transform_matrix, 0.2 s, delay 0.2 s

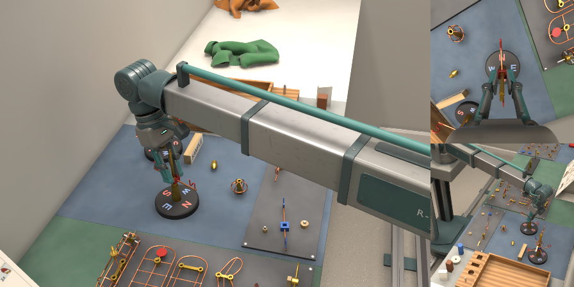R 728 -257 87, -26 11 -96, 39 92 0, 17. Base. Camera 365 483 784, 26 -75 -61, -96 -29 -5
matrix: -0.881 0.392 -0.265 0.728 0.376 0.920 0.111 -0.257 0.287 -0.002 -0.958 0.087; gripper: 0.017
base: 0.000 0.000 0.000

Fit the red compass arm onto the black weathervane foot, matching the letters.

matrix: -0.881 0.391 -0.267 0.727 0.375 0.920 0.112 -0.256 0.289 -0.001 -0.957 0.077; gripper: 0.009
